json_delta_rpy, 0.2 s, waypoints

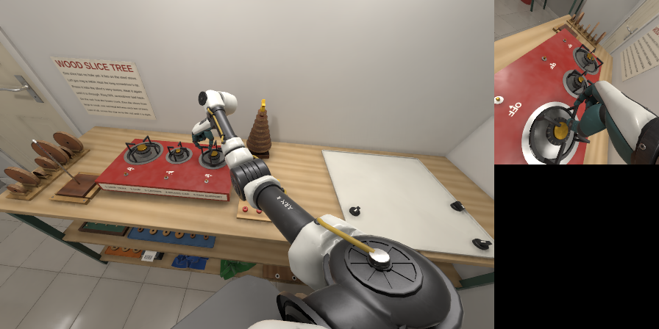R 669 -253 139, -2 -2 -100, 65 76 -3, 18, tips 16 25 124, 16 70 125, 7 45 62, -10 42 56, -22 41 51. Base. Head -36 41. Camera 93 -52 611, 57 -43 -70, -58 -81 4

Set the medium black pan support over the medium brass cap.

{"arm": {"position": {"x": 0.6, "y": -0.5, "z": -5.0}, "rotation": {"roll": -0.1, "pitch": 0.1, "yaw": 0.0}, "grip": 0.02, "thumb": {"thumb_x": 2.4, "thumb_y": 24.4, "thumb_z": -7.3}, "index": {"index_x": 2.2, "index_y": -23.0, "index_z": -7.1}, "middle": {"middle_x": 0.0, "middle_y": 0.0, "middle_z": -0.1}, "ring": {"ring_x": -0.5, "ring_y": -0.5, "ring_z": 0.5}, "little": {"little_x": 0.8, "little_y": -0.9, "little_z": 0.7}}}
